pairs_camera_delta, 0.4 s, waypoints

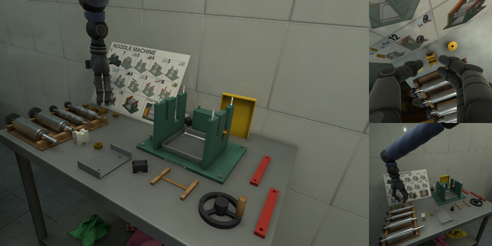R -342 -103 938, -9 91 41, 49 40 -77, 33, tips 0 -28 176, 15 27 178, -15 27 178. Camera 1193, 8 -91 -42

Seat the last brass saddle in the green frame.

position x=+0 y=+6 z=+2 rotation rx=-0.1 ry=-0.4 rz=-0.4 grip=-1 thumb thumb_x=+0 thumb_y=+0 thumb_z=+0 index index_x=+0 index_y=+0 index_z=+0 middle middle_x=+0 middle_y=+0 middle_z=+0
